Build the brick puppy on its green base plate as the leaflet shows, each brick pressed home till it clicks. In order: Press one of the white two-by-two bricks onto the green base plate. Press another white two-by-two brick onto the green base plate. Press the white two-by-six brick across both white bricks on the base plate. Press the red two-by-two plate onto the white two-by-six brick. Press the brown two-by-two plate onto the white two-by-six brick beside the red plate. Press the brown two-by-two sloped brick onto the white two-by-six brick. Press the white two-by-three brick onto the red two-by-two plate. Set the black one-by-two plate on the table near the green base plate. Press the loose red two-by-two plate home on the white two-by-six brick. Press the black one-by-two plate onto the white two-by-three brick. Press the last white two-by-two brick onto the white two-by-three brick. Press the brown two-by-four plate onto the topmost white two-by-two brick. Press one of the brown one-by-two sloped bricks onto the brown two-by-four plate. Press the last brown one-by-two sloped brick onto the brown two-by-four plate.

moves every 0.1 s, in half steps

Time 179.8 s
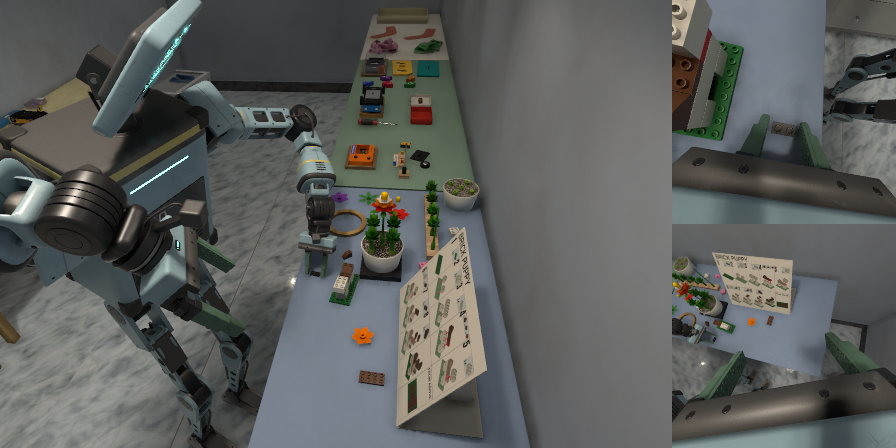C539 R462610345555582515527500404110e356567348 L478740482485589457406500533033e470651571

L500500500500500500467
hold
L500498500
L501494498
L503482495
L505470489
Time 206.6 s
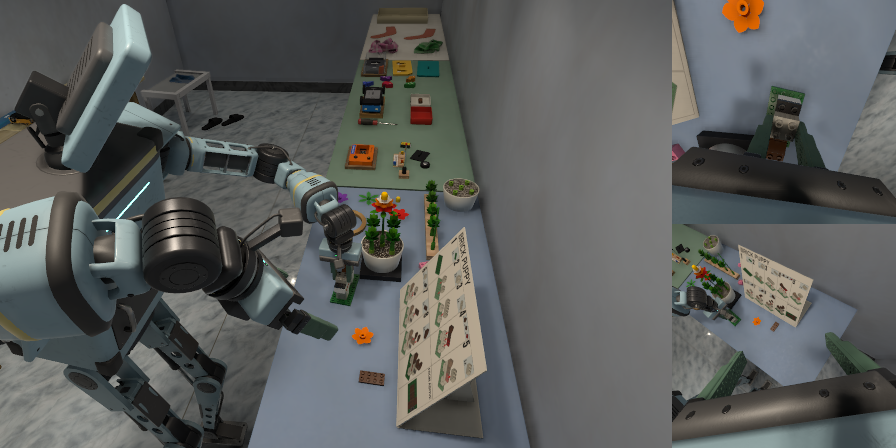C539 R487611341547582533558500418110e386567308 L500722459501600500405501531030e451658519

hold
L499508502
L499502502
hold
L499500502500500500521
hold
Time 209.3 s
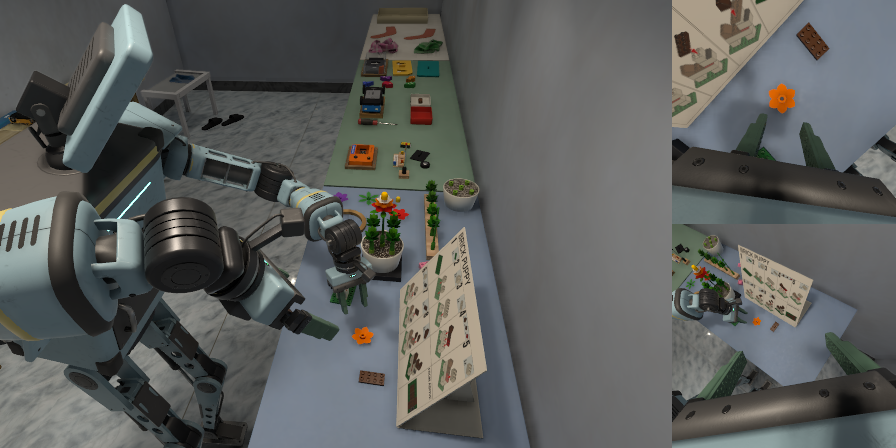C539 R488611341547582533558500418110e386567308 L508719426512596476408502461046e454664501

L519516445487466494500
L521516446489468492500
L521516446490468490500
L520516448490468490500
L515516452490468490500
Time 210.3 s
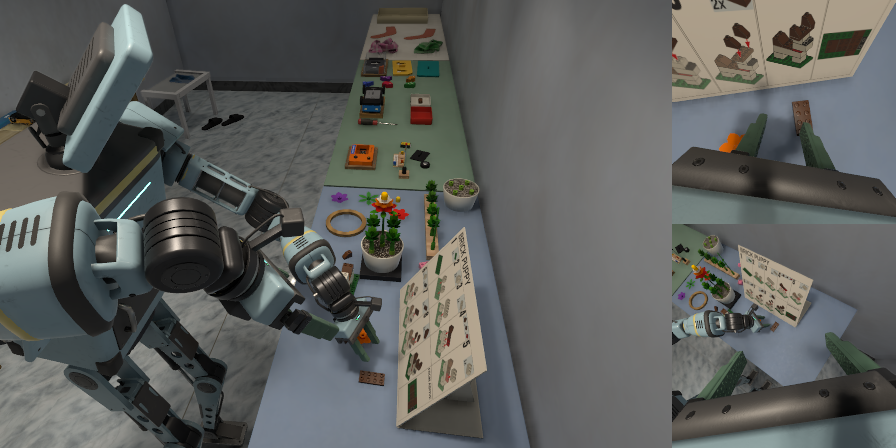C539 R488611341547582533558500418110e386567308 L516727399544587476450501413046e450672478

L509516463495468487500e494496447
L508516464495468487500e496486446
L509516470496472488500e495486445
L506520475497476490500e492490448
L503520482497484493500e493492461
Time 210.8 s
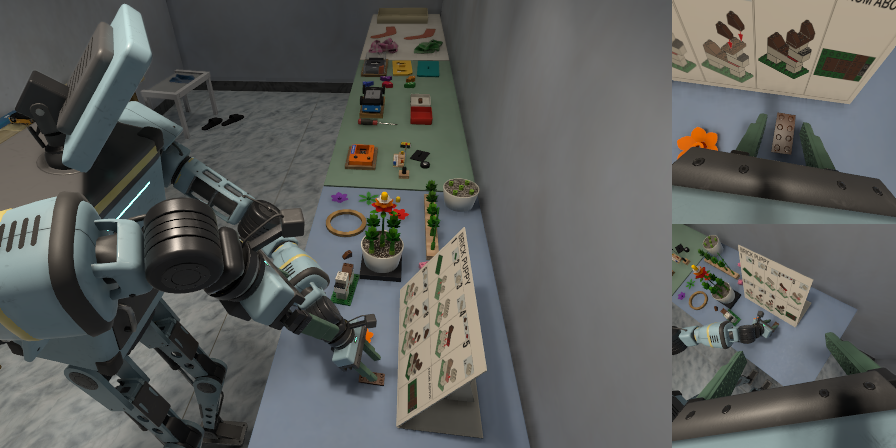C539 R488611341547582533558500418110e386567308 L518732390558580486476501403046e448670463

L502516490498492496500e494494474
L502510497498496499500e498494486
L500508500500498500500e502494494
hold
hold
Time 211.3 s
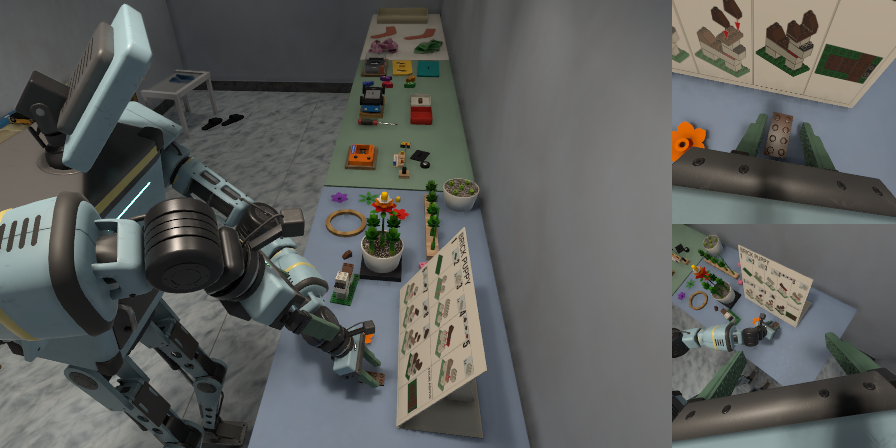C539 R488611341547582533558500418110e386567308 L518735388560579488480501402046e448668459

hold
hold
hold
L499504502
L498508503500502500500
L495514504498504499500e503498507
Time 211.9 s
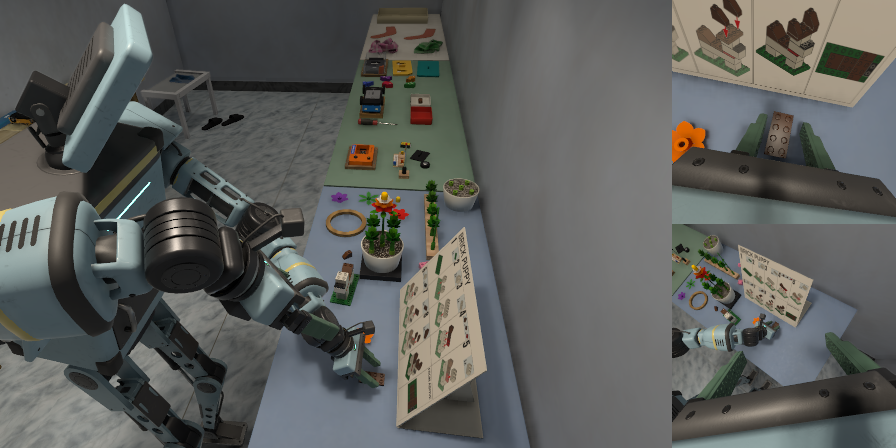C539 R488611341547582533558500418110e386567308 L518736388560579488479501402046e448669459

L495520504e504496505
L498514503e503498500
L499510502e501498498
hold
L500502500
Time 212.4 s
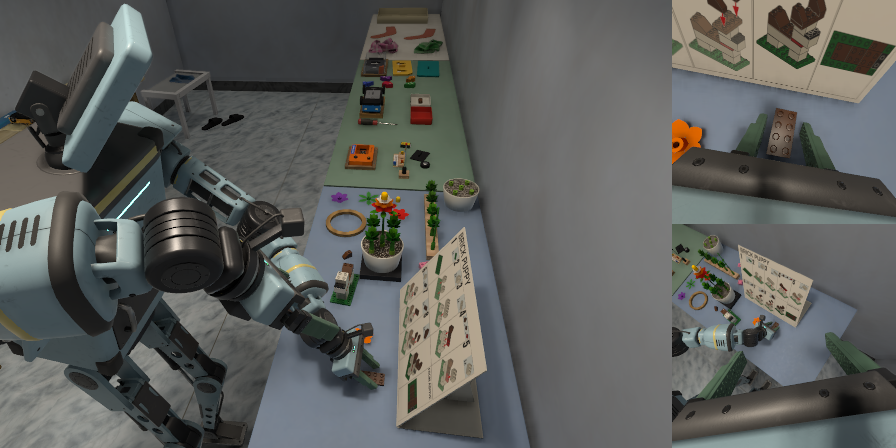C539 R488611341547582533558500418110e386567308 L517739389560579487478500402046e448668460

hold
L500500500500500500460
L500498500500500500460
L500500500500500500460
hold
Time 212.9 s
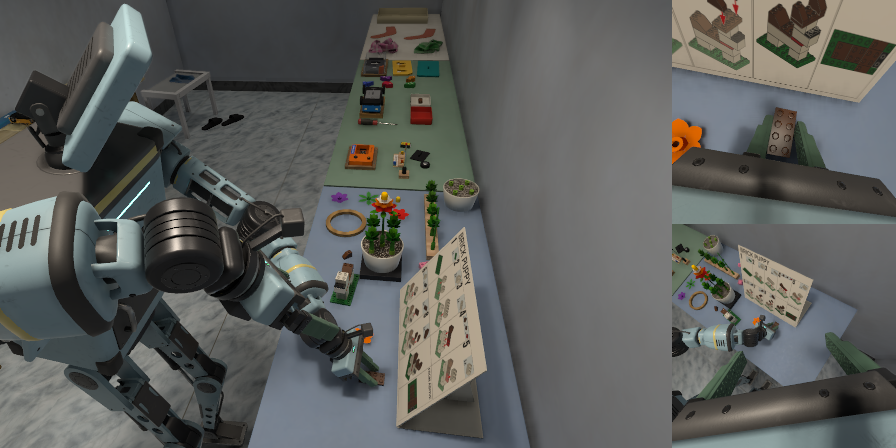C539 R488611341547582533558500418110e386567308 L517739389560579487478500402031e448668460

hold
L500498500
L500494500e508490503
L499482504e517480514
L498472510
L493458524500502500500
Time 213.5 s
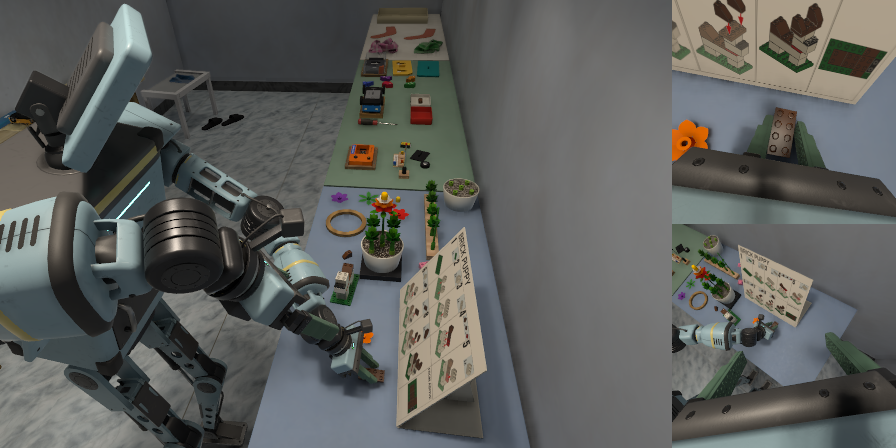C539 R488611341547582533558500418110e386567308 L516735390560579487478500402031e451665463

L488446538
L485436553500502500500
L481436562499504502500
L478442570
L476450576502504501500
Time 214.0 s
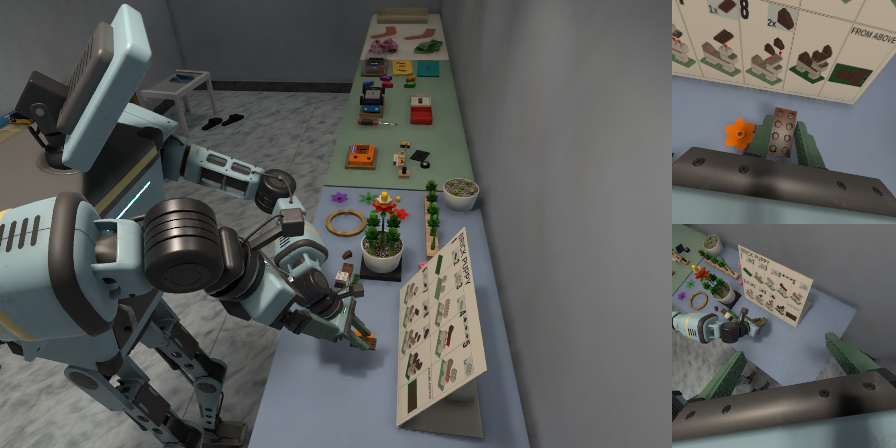C539 R488611341547582533558500418110e386567308 L513721403560579485475500403031e458659487

L473462584502504501500e502472597
L471472590
L470480594500504500500
L470486594
L470490594500504500500
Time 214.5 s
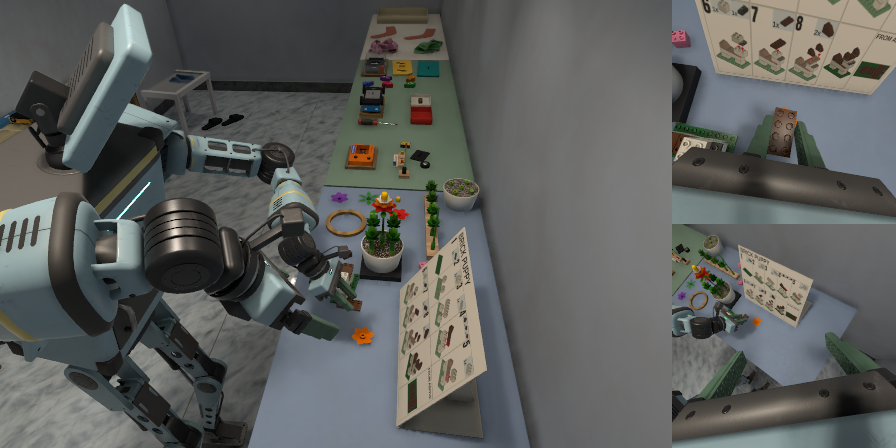C539 R488611341547582533558500418110e386567308 L504712430559579483472500404031e455653514

L471490590e464478590
L475496580502504501500e466478576
L479502564e467484560
L484512543e475496539
L494510525500500500500e485498521
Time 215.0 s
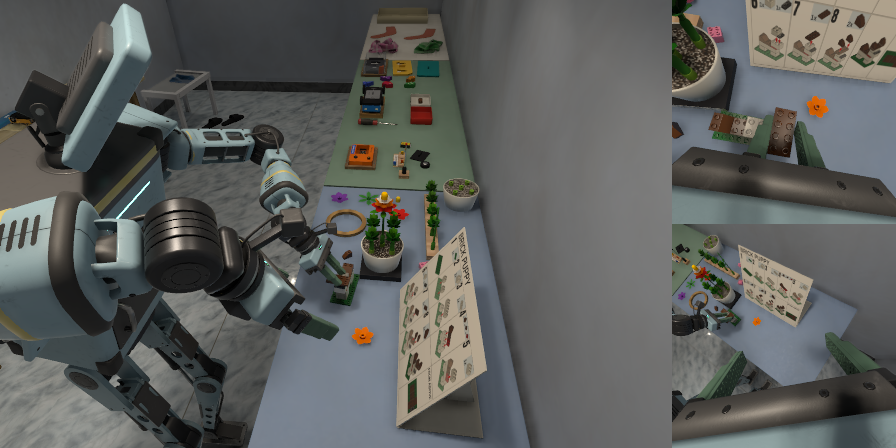C539 R488611341547582533558500418110e386567308 L498711449559579481469501405031e446649532

L496512512
hold
L500502500
hold
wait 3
L502500501
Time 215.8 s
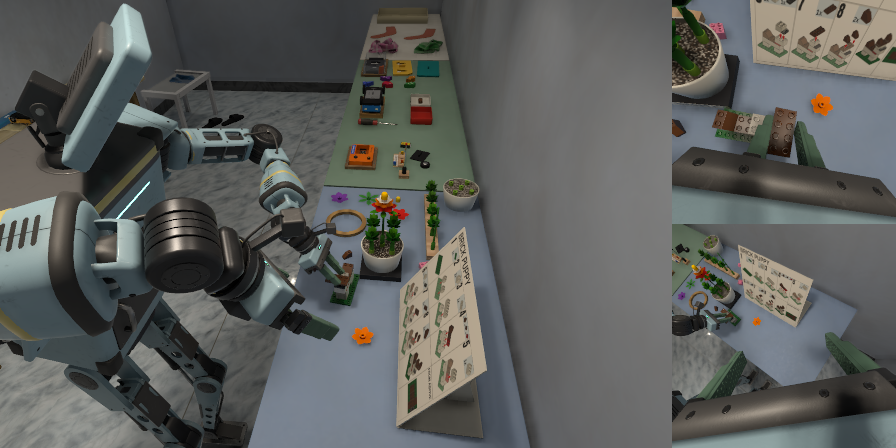C539 R488611341547582533558500418110e386567308 L498713451558579481469501405031e445650533

L504500505
L504500508
L503500510
L503500510
L504500508
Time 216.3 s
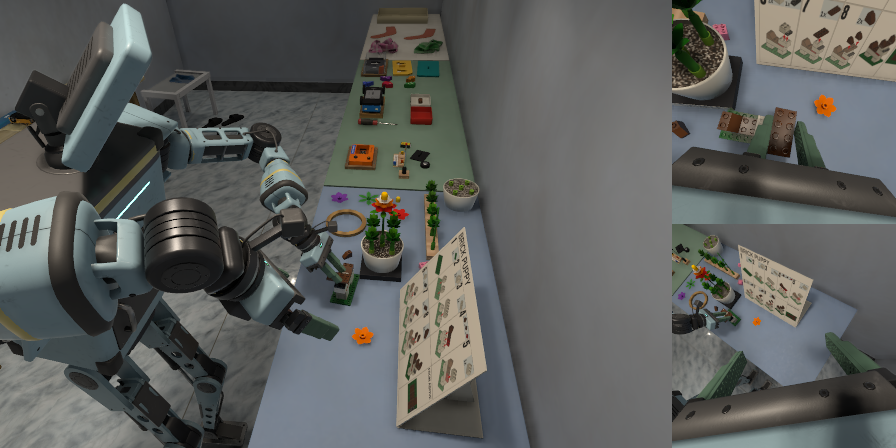C539 R488611341547582533558500418110e386567308 L499713453558579481469500405031e445649535

L504500508
L504500508
L504502508
L504502508
L503502510
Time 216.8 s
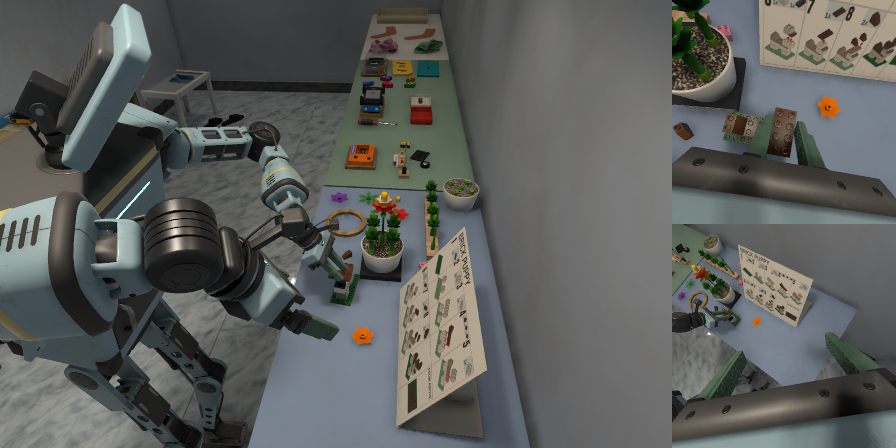C539 R488611341547582533558500418110e386567308 L500713455558579481469501405031e444649536

L503502510
L504502508
L504502508
L504502508
L503502510
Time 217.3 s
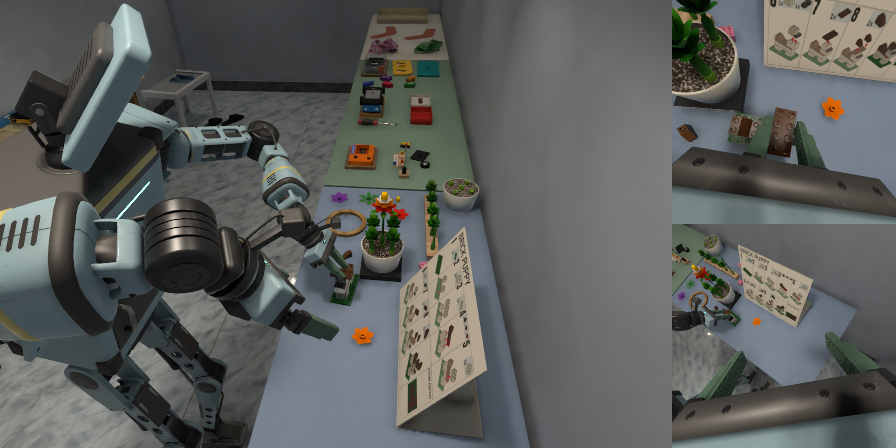C539 R488611341547582533558500418110e386567308 L501714457558579481469501405031e443649537

L503504507
L500508503
L500510500
L498512499
L500512500
